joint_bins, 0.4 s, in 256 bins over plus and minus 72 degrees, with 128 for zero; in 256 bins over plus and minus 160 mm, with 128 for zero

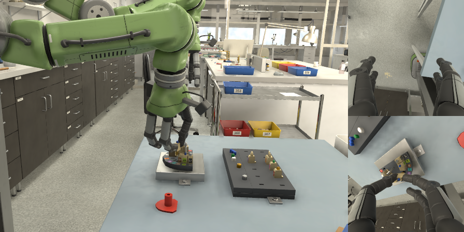R joints -9 -41 56 83 160 116 -79, 359 -72 70, 1 32 -95, -62 -74 -26, 9, tips 18 -24 147, 18 1 141, -18 8 146, -18 -99 132. L joints 20 -20 71 58 54 -141 124, 453 332 157, 0 0 -100, 0 -100 0, 126, tips 18 74 147, 18 -74 147, -18 -74 147, -18 74 147. Torso joints 842. Base. Camera 307 -755 298, 9 97 -24, 100 -9 2

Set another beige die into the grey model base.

129 129 126 127 131 124 129 0 128 128 128 128 128 128 128 128 128 128 128 128 128 128 128 128 128 128 128 255 128 128 128 128 128 128 128 128 128 128 128 128 128 128 128 128
